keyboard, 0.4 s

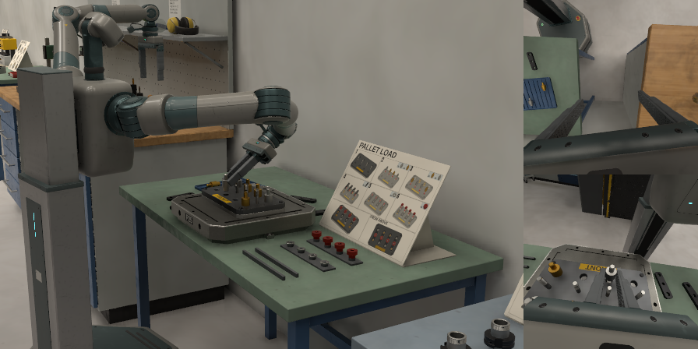R -107 566 2226, -69 62 -37, -48 0 88, 25. L -460 309 2979, 0 100 0, -63 0 78, 128. Base. Camera 703, 0 24 97, 100 0 0

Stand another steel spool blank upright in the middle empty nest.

R> a1 x25 L> a1
